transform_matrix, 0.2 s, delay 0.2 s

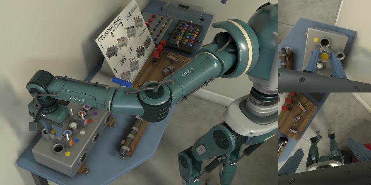R 342 -85 416, 0 0 -100, 0 -100 0, 110. L 152 766 203, 0 0 -100, 77 64 -1, 28. Base. Camera -415 815 942, 59 -37 -72, -47 -88 7
right matrix: 1.000 0.000 0.001 0.342 0.000 -1.000 0.004 -0.085 0.001 -0.004 -1.000 0.416; gripper: 0.110
left matrix: -0.642 0.767 -0.003 0.152 0.767 0.642 -0.004 0.766 -0.001 -0.005 -1.000 0.203; gripper: 0.028
base: 0.000 0.000 0.000

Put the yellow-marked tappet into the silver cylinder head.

right matrix: 1.000 0.000 0.000 0.342 0.000 -1.000 0.003 -0.086 0.000 -0.003 -1.000 0.416
left matrix: -0.641 0.767 -0.003 0.153 0.767 0.641 -0.001 0.766 0.002 -0.003 -1.000 0.196; gripper: 0.001
